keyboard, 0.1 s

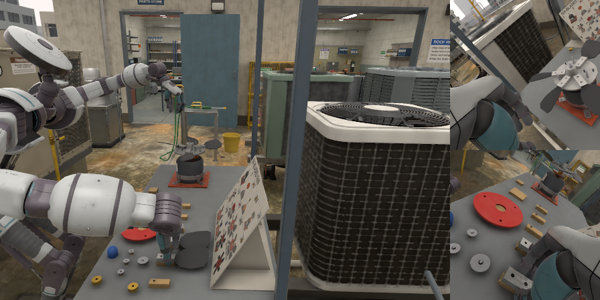R -164 604 764, 0 100 0, 1 0 100, 18, tips 21 39 153, 33 78 154, 9 77 155. L -291 307 1686, 1 100 0, -93 0 36, 27, tips 21 -35 153, 34 -81 155, 9 -82 155. Base. Camera 637, 1 31 95, 100 -2 0

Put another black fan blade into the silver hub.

R> x15 L> x1
